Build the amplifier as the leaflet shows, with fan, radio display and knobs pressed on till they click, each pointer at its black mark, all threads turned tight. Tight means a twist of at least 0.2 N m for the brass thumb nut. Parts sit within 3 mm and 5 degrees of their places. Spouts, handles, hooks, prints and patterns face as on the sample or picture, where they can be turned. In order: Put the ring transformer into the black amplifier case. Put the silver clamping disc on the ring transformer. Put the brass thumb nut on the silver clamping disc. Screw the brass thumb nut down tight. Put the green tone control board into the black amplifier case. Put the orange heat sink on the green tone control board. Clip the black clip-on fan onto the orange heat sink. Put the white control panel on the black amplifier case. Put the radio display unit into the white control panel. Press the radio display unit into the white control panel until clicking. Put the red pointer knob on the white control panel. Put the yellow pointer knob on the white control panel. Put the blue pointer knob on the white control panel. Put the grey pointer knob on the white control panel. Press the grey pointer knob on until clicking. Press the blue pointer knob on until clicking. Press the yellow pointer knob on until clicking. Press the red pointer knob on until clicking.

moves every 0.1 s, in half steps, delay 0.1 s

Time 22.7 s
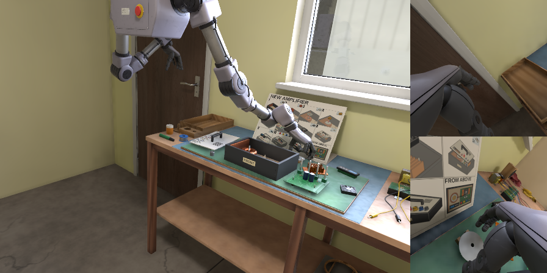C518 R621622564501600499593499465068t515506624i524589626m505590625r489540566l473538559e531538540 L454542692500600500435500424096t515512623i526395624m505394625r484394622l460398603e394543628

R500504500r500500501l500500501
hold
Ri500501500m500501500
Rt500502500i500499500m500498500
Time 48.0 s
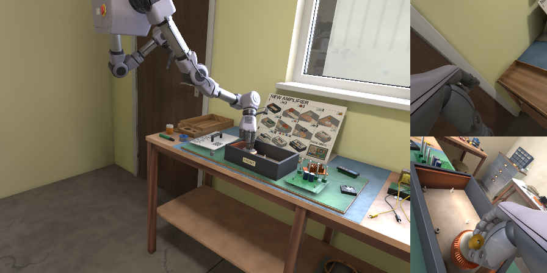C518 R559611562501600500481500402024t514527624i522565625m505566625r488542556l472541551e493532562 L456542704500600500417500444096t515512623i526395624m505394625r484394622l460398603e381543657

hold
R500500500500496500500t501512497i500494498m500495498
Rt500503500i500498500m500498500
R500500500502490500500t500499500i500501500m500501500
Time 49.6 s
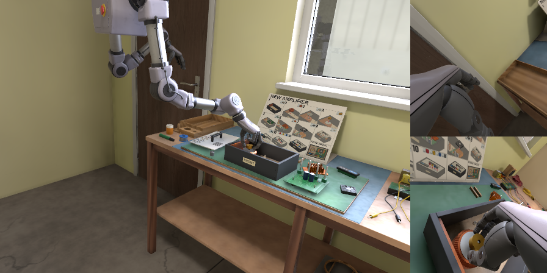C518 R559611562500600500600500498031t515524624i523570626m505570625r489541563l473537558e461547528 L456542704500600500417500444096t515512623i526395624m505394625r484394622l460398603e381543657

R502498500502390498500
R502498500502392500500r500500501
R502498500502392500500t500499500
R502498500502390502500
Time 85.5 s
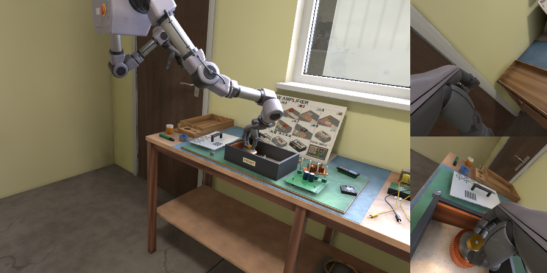C518 R559611562499600500454500589032t515523624i523570626m505570625r489540566l473538560e502530531 L456542704500600500417500444096t515512623i526395624m505394625r484394622l460398603e381543657

R500500500500508500500i499494500m500495500
R500502500500524500500t500502500i500495500m500495500
R500502500500542500500t500506499i500497499m500498499r500500499l500500499
R498502500500562500500t501513497i500494498m500496498r500500497l500500497
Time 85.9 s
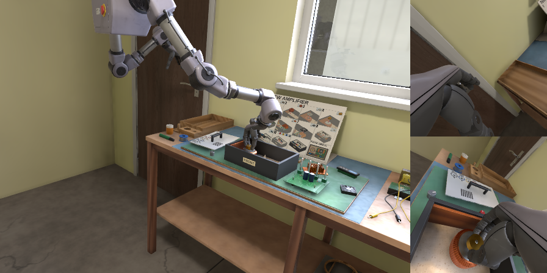C518 R559611562499600500470500595026t515525625i522567626m505566626r489540566l473538560e498533526 L456542704500600500417500444096t515512623i526395624m505394625r484394622l460398603e381543657

R500500498500580500500t502519495i499492498m500494497
R498500500500590498500t502517495i499492497r500500497l500500497
R500500502500590498500t502518495i499490497m500492497r500500497
R500500502500590498500t502517495i499489497r500500497l500500498
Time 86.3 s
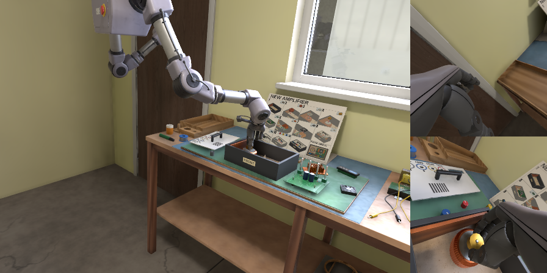C518 R559612561499600499529501596024t514527624i522567625m505566625r489540562l473538556e482539515 L456542704500600500417500444096t515512623i526395624m505394625r484394622l460398603e381543657

R500500502502590498500r500500497l500500498
R500500502502580498500
R502498502500564498500t503518495r500501497l500501498
R501498504498540498500
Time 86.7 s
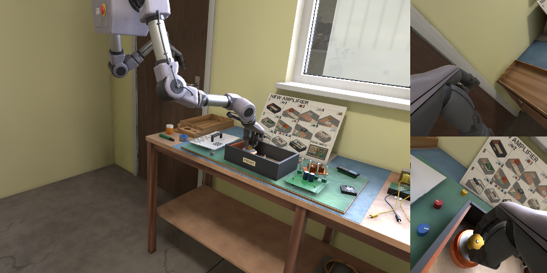C518 R559612561499600501575500566024t514527624i522566625m505565625r488541558l473538554e469543516 L456542704500600500417500444096t515512623i526395624m505394625r484394622l460398603e381543657

hold
R502500502500504500500t504518495r500501499l500501498
hold
hold
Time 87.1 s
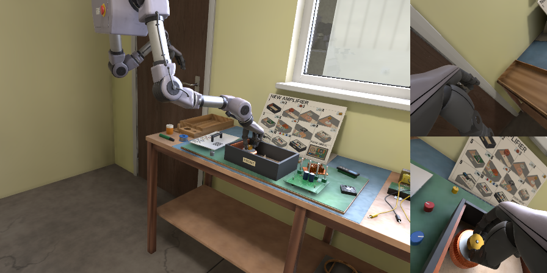C518 R559612561499600501580500560024t515527624i522566625m505565625r488542556l472539551e468544517 L456542704500600500417500444096t515512623i526395624m505394625r484394622l460398603e381543657

R501500504500524500500
R501502504500552500500t504529490i499485496m500488495r500501500l500501500
R499506504498580500500t505540482i498479493m500482492
R501506504498596500500t506541481i498479492
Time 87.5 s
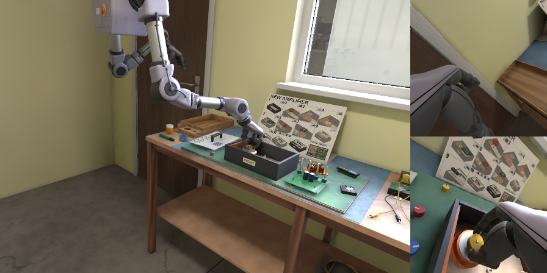C518 R559612561499600501595501531023t514527624i522565625m505564625r488543556l472540551e464546523 L456542704500600500417500444096t515512623i526395624m505394625r484394622l460398603e381543657

R501506504498602498500t507542480i498478492m500482492
R501504504498600498500
R501504504498588500500t508540482i498480493m500484493
R503504504498570500500t508538483i498481493r500500499
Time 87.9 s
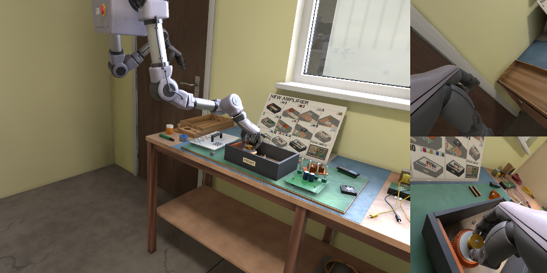C518 R559612561500600501593500463022t512527624i522565625m505564625r488543556l472540551e463547537 L456542704500600500417500444096t515512623i526395624m505394625r484394622l460398603e381543657

R503504504498542500500t508535485i499482494m500486494
Rt508533487i499484495m500487495
Rt509532488i499485495m500488495
R504504503500500500500t508531488
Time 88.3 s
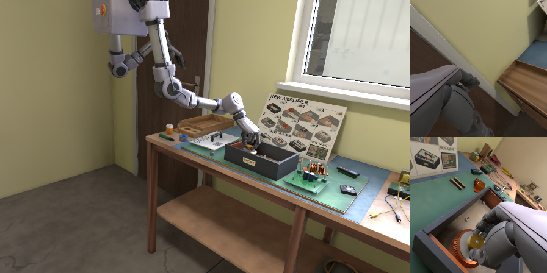C518 R559612561500600500585500447023t513527624i522565625m505564625r488543555l472540551e465546542 L456543704500600500417500444096t515512623i526395624m505394625r484394622l460398603e381543657

R504504503500504500500t507530489i499486495m500489495
R503504504500524500500
R503504504500550500500t507533487i499484495m500488495
R503504504500578500500t507537485i498482494m500486494
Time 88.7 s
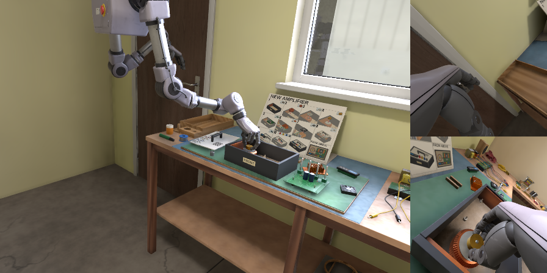C518 R559612561500600500574500433023t514527624i522565625m505564625r488543555l472540551e468546545 L455542704500600500417500444096t515512623i526395624m505394625r484394622l460398603e381543657

R504504503500596500500t508539483i498481494m500485494
R506504503500602500500i498480493
R506504503500604500500
R506504501498590500500t505537484i498481493m500483492
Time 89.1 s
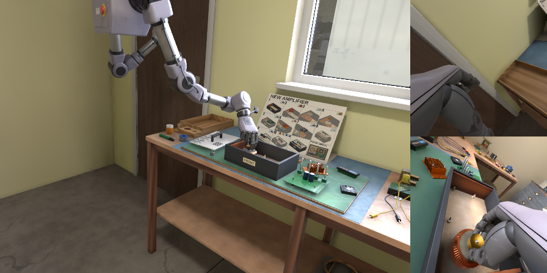C518 R559612562501600501514501401023t514527624i522565625m505564625r488543555l472540551e483538557 L455542704500600500417500444096t515512623i526395624m505394625r484394622l460398603e381543657

R504502501498570502500
R504502501500540502500
Rt509536486m500483493
hold
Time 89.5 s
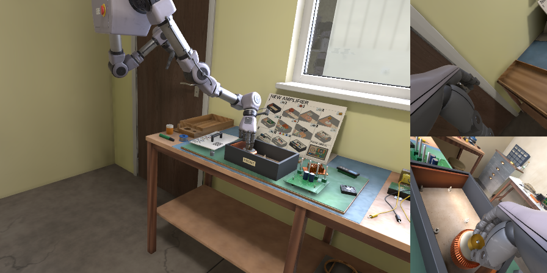C518 R559612562501600500481500402022t510528624i522565625m505565625r488543555l472540551e493531562 L456542704500600500417500444096t515512623i526395624m505394625r484394622l460398603e381543657

R502502500500500500500
Rt509534486i498482494m500483493
hold
Rt507526491i499487496m500488495
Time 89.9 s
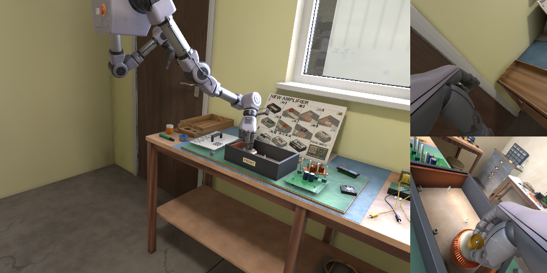C518 R559612562501600500481500402022t512527624i522565625m505564625r488543555l472540551e493531562 L456542704500600500417500444096t515512623i526395624m505394625r484394622l460398603e381543657

Rt502509498i500495499m500496499
R504500501500498500500t499500500i500500499m500500501
R504498501500496500500t499500500i500501500m500501500
R502498500500492500500t501500500
R502498500500482500500t501500500i500501500m500500499
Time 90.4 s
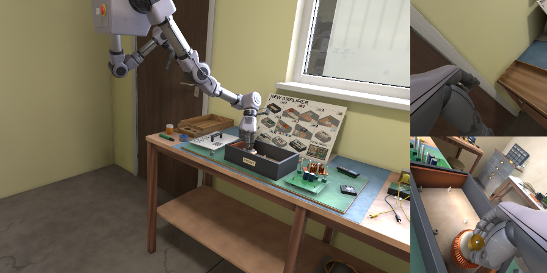C518 R559612562501600500482500402027t510525624i522567625m505567626r488543555l472540551e492532562 L456542704500600500417500444096t515512623i526395624m505394625r484394622l460398603e381543657

R502498500500468502500t501498500i500502500m500502500
R502500500500448502500t502496500i500504500m500504500r500499503l500499502
R500500500500428500500t503497500r500499505l500499504
R496502499500408500500t503499500i500501500r500499505l500499504
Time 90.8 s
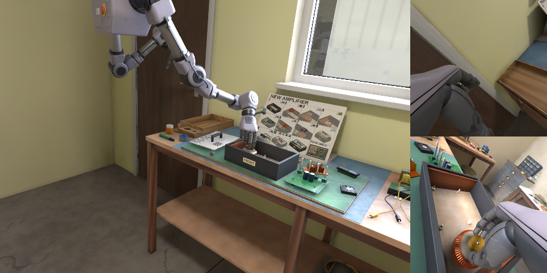C518 R560611562500600500511500401033t512522624i523570625m505570625r488542557l472540552e483539557 L456542704500600500417500444096t515512623i526395624m505394625r484394622l460398603e381543657

R498502500500392500500t502501500m500500499r500499506l500499505
R500502500500384498500m500499500r500499505
R500500500500388498500r500499504l500499503
R498500500500400498500t500501500l500499502
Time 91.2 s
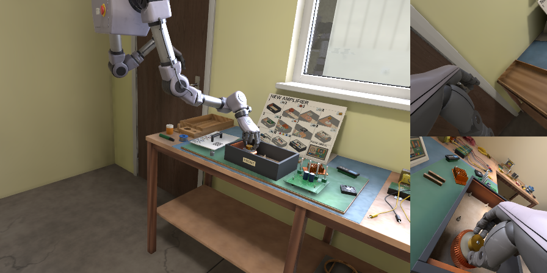C518 R560612562500600500576500434033t515522624i523571625m505570625r489541564l473538558e466546543 L456542704500600500417500444096t515512623i526395624m505394625r484394622l460398603e381543657

R500500500500422498500
R500500500502454498500
R502498500502484500500
R500500500
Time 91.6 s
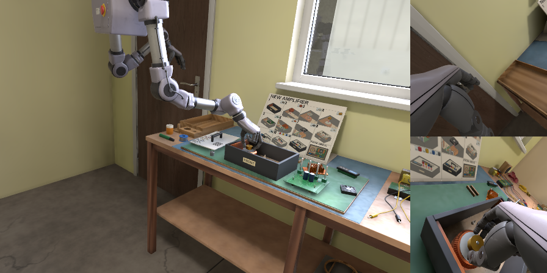C518 R560612562500600500597500476032t515523624i523571625m505570625r489540566l473537559e462547535 L456542704500600500417500444096t515512623i526395624m505394625r484394622l460398603e381543657

hold
hold
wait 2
R498502500
hold
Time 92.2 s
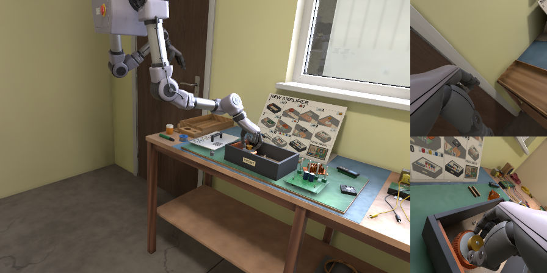C518 R559612562500600500597500476032t515523624i523571625m505570625r489540566l473537559e462547535 L456542704500600500417500444096t515512623i526395624m505394625r484394622l460398603e381543657

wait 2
Rt500502500i500498500m500498500
Rt500505500i500495500m500495500
R502500500500502500500i500495500m500495500
R502500500500506500500t501500500i499495500m500495500
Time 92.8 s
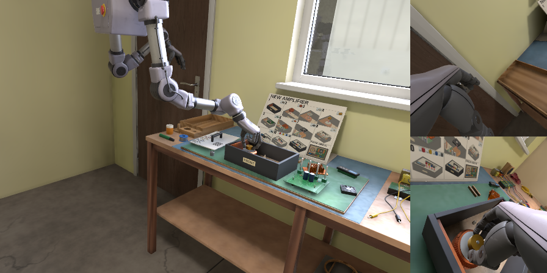C518 R559612562500600500597500475027t515525625i522567626m505567626r489540566l473537559e462547535 L456542704500600500417500444096t515512623i526395624m505394625r484394622l460398603e381543657

R500502500500516500500t501507498i500497499m500496498
R500504500500526500500t503524493i499490497m500490496r500500498l500500498
R500504500500538500500t504538484i499484494m500484492r500500497
R500504500500548500500t505541481i498481493m500481491r500500497l500500497
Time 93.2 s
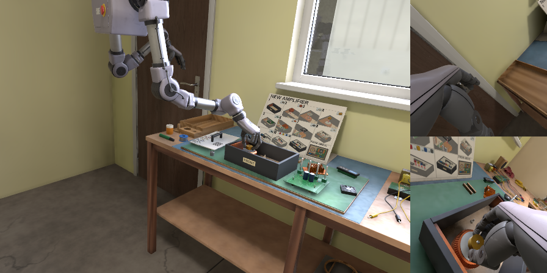C518 R559612562500600501591500459023t514527624i522565625m505565625r489540564l473538558e464547539 L456542704500600500417500444096t515512623i526395624m505394625r484394622l460398603e381543657

R502504500498546500500m500481491r500500497
R502504498498534500500i498481493r500500497l500500498
R500504498500520500500t507540482r500500497l500500498
Rt508540482r500501497l500500498
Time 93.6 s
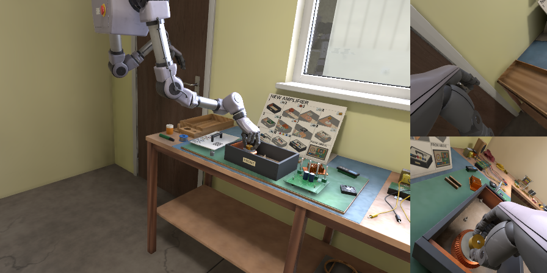C518 R560612562501600500578500438022t512527624i522564625m505565625r489540560l473538555e467546544 L456542704500600500417500444096t515512623i526395624m505394625r484394622l460398603e381543657

hold
Rt508538483i499482494m500482492r500501498l500501498
R500504498500502500500t507537484i499483494r500501498
R500504498500514500500t507536484m500483492l500501498
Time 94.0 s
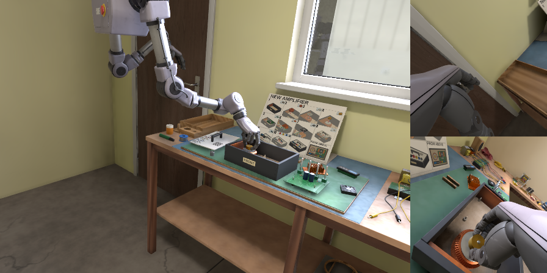C518 R560612562501600501577500437022t513527624i522564625m505565625r488542557l473538553e467546544 L456542704500600500417500444096t515512623i526395624m505394625r484394622l460398603e381543657

R500504498500528502500t507536485i499484494m500483493r500501499
R500504500498536502500l500501499
R500504500498534500500
R500504500500522500500
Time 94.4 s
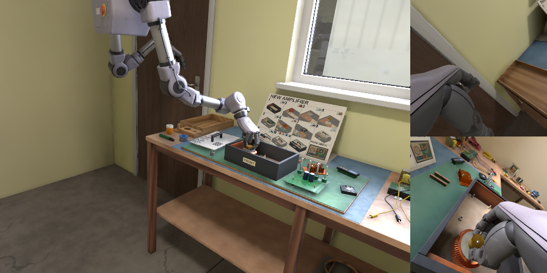C518 R560612562501600500562500421022t514527624i522565625m505565625r488543556l472539551e471544549 L456542704500600500417500444096t515512623i526395624m505394625r484394622l460398603e381543657

hold
R500504498500502500500
hold
hold
R500504500500510500500
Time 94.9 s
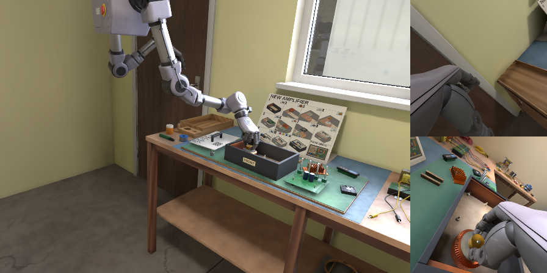C518 R560612562501600500559500419022t514527624i522565625m505565625r488543556l472539551e472544549 L456542704500600500417500444096t515512623i526395624m505394625r484394622l460398603e381543657

R500504500500524500500
R500504500500536500500
R500504498500542500500
R500504498500540500500
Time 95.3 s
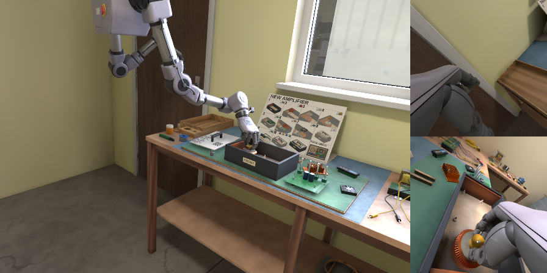C518 R560612562501600500543500410022t514527624i522565625m505565625r488543556l472539551e477542553 L456542704500600500417500444096t515512623i526395624m505394625r484394622l460398603e381543657

R500504500500532502500t506537484i499482494l500501499
R500504500500518502500
hold
hold
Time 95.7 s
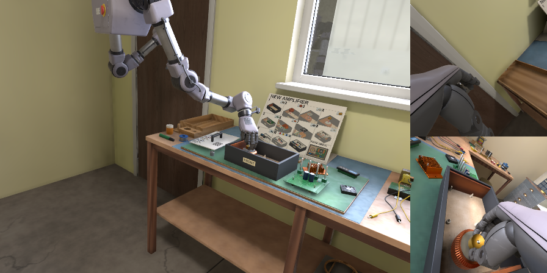C518 R560612562500600500525500403022t514528624i522565625m505565625r488543556l472540550e481540556 L456542704500600500417500444096t515512623i526395624m505394625r484394622l460398603e381543657

R500504498500514500500
R498504498500528500500t507536485i499483494
R500504500500536500500
R500504500500534500500
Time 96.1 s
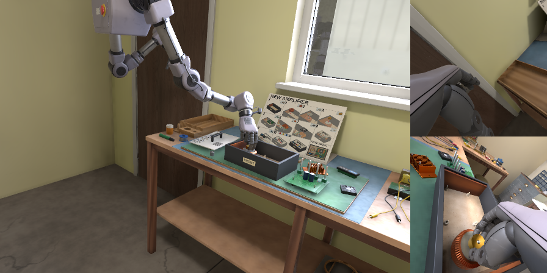C518 R560612562501600499512499401022t514528624i522565625m505565625r488543556l472540550e485537559 L456542704500600500417500444096t515512623i526395624m505394625r484394622l460398603e381543657

R500504500502522500500
hold
hold
R500502500t504527490i499487496m500487495
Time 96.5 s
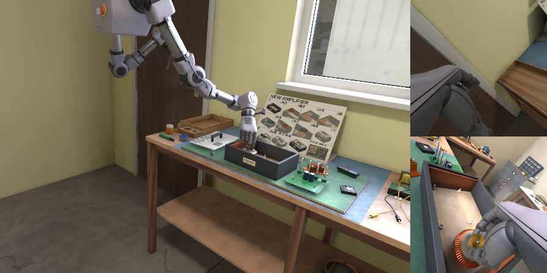C518 R560612562501600500499500400022t515528624i522565625m505565625r488543556l472540550e488535560 L456542704500600500417500444096t515512623i526395624m505394625r484394622l460398603e381543657

R500500500t501509498i500495499m500495499
R500500500500498500500t500499500i500501500m500501500
R500498500500494500500
R500498500500484500500
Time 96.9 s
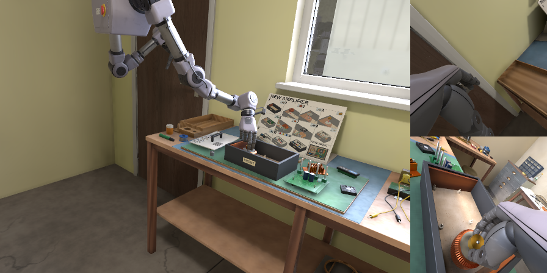C518 R559612562501600500501500400027t515525624i522567625m505567626r488543556l472540550e487536560 L456542704500600500417500444096t515512623i526395624m505394625r484394622l460398603e381543657

R500500500500472500500t500500499i500501500m500500499
R500500500500452500500t500498500i500502500m500502500
R502500500500434500500t500496500i500504500m500504500
R500500500500416500500i500502500m500504500
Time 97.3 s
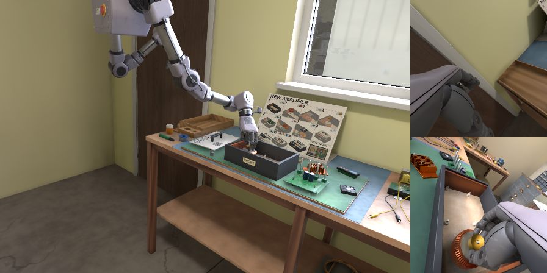C518 R560612562500600500532500405031t515523624i522569625m505569625r488543556l472540550e479541555 L456542704500600500417500444096t515512623i526395624m505394625r484394622l460398603e381543657

R500500500500404500500t500498500m500501500r500499502l500499502
R498500500500396500500t500501500r500499505l500499504
R500500500500394498500r500499505l500499504
R500500500502392498500r500499506l500499505
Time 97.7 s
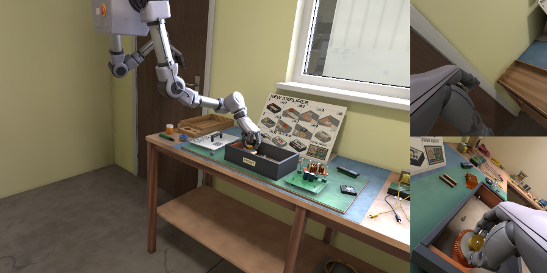C518 R559612562500600500586500450033t515522624i523570625m505571625r488542560l473539554e465547541 L456542704500600500417500444096t515512623i526395624m505394625r484394622l460398603e381543657

R500500498502396500500r500499505l500499504
R500500498502394500500r500499504l500499504
R500500500502396500500
R498500500502396500500
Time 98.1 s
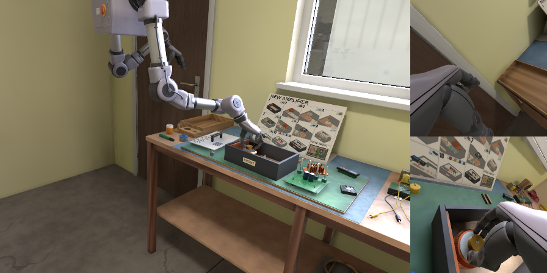C518 R559612562499600499598501521033t515523624i523570625m505571625r489540566l473538559e463547526 L456542704500600500417500444096t515512623i526395624m505394625r484394622l460398603e381543657

R500500500502394500500
R500500500502392500500
R502498500502394502500
R500498500502396502500
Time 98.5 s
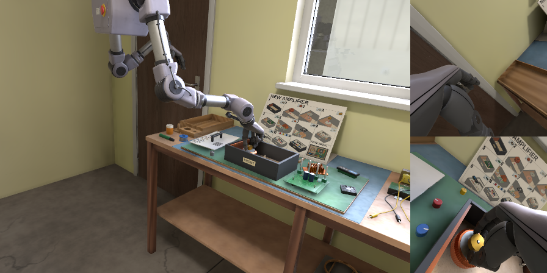C518 R559612562500600498556501583033t515523624i523570625m505571625r489540566l473538559e474542515 L456542704500600500417500444096t515512623i526395624m505394625r484394622l460398603e381543657

R500498500504396503500
R500498500504394503500
R502496500501396504500
R502496502501410504500
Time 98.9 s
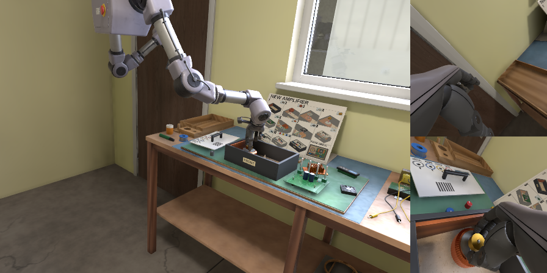C518 R559612561501600499485501599033t515523624i523570625m505571625r489540566l473538559e492535521 L456542704500600500417500444096t515512623i526395624m505394625r484394622l460398603e381543657

R499496504501432504500
R496498501500458502500
hold
hold
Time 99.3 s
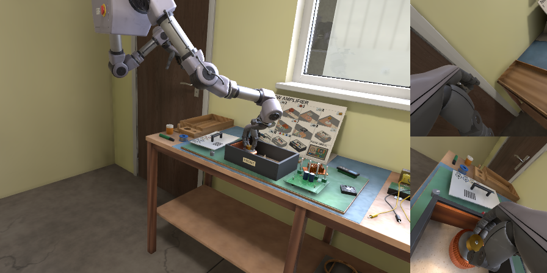C518 R559612562500600500454501589033t515523624i523570625m505571625r489540566l473538559e501531530 L456542704500600500417500444096t515512623i526395624m505394625r484394622l460398603e381543657

hold
hold
hold
Rt500503500i500496500m500496500
R502500500t500504500i500495500m500495500
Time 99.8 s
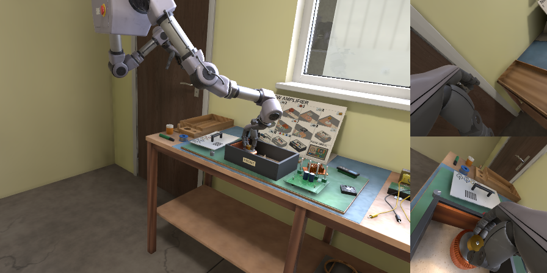C518 R559612562500600499455501589031t515523624i522569625m505570625r489540566l473538559e501531531 L456542704500600500417500444096t515512623i526395624m505394625r484394622l460398603e381543657

R502500500500504500500t500499500i499495500m500495500
R500500500500508500500i500495500m500495500
R500502500500520500500t500509499i500496499m500497499
R500504498500536500500t502525493i499489496m500490495r500500497l500500498
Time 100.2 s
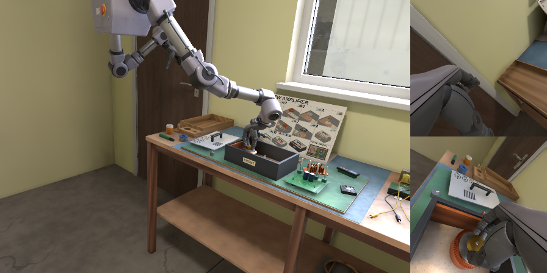C518 R559612562500600499461500592026t515523624i522565626m505564626r489540566l473538559e499532529 L456542704500600500417500444096t515512623i526395624m505394625r484394622l460398603e381543657

R502504498500552500500t504538485i499482493m500484492
R500504500500562500500t505539483i498479492m500482491r500500497l500500497
R500504500500556500500t505539483i498478492m500481491r500500497
R500504500502546498500l500500498
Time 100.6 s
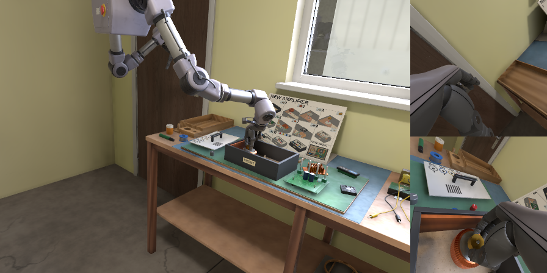C518 R559612562499600499499501600022t514527624i522565625m505564624r489540562l473538556e490536519 L456542704500600500417500444096t515512623i526395624m505394625r484394622l460398603e381543657

R500504500502526498500r500500497l500500498
Rt506538483m500482492r500501497l500500498
hold
Rt506536484i498480492m500483492r500501498l500501498
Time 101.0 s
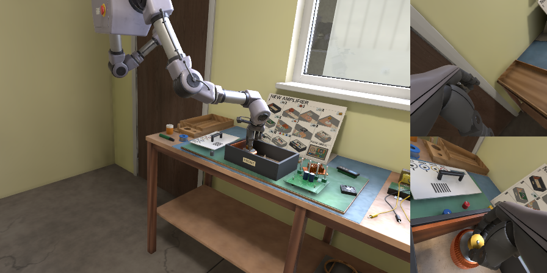C518 R559612562500600500510500599022t514527624i522565625m505564625r488541558l473538554e487537517 L456542704500600500417500444096t515512623i526395624m505394625r484394622l460398603e381543657

R500504502500504500500t505535485r500501498l500501498
R500504502500522500500t505534486i498480493m500484493l500501498
R500504500500546500500r500501499
R500504500498570500500i498481493r500501499l500501499
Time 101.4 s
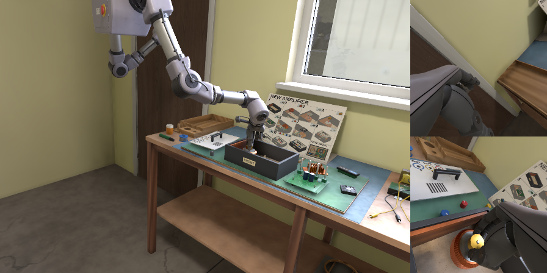C518 R559612562499600500526500597023t515527624i522565625m505564625r488542556l472539552e483539515 L456542704500600500417500444096t515512623i526395624m505394625r484394622l460398603e381543657

R500504500498584500500
R500504500500592500500
R500504500500592498500
R500504500500582498500
